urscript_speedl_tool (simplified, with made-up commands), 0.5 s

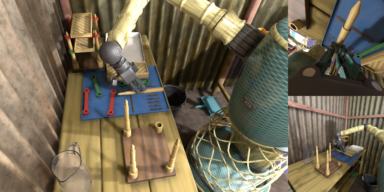R 4 654 643, 50 86 4, -34 15 93, 14. Camera 766, 3 74 67, 100 -4 0

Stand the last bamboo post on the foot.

speedl(in_tool([-0.023, -0.099, -0.055, 0.07, 0.38, -0.61]), a=5)
rq_move(255)
